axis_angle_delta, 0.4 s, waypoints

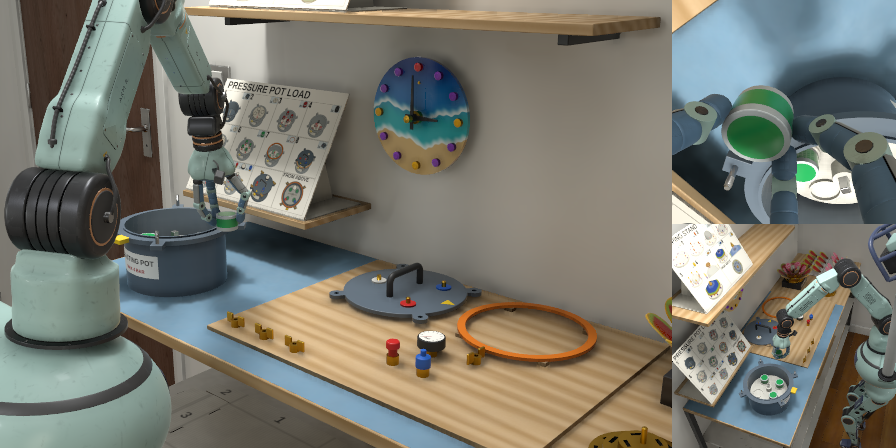R 473 269 178, 13 4 -99, -51 86 -3, 34, tips 0 -47 146, 12 7 149, -12 7 148. Base. Camera -560 -1015 658, 70 65 -29, 68 -74 0

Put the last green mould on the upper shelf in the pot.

position: 2.1 16.5 0.9; rotation: 0.03 -0.14 0.99 28.1; gripper: 1.9; thumb: 0.0 0.3 0.0; index: -0.2 -0.3 -0.1; middle: 0.1 -0.1 -0.1
base: 0.0 0.0 0.0
